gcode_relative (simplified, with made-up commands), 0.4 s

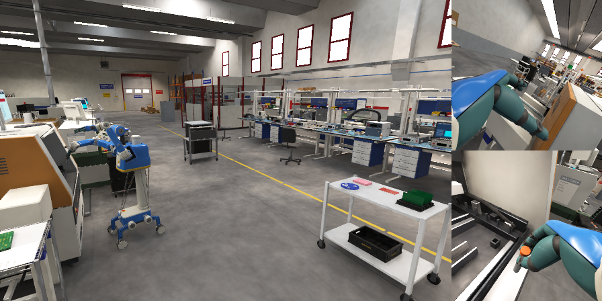R 591 -421 1054, 44 -4 -90, -9 -100 0, 12, tips 15 31 124, 21 57 125, 4 59 125. L 533 412 1475, 69 -63 -35, -70 -70 -14, 96, tips 15 12 123, 21 -106 124, 4 -106 125. Base. Camera 882 2929 1805, -62 -75 -23, -77 64 -1

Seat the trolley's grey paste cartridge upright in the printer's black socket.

T1 G91 G1 X0.0 Y-0.9 Z-0.3 A0.0 B0.0 C0.0 S0.0
T2 G91 G1 X0.0 Y-1.2 Z0.4
M100 (base) 74.0 -7.8 -0.2
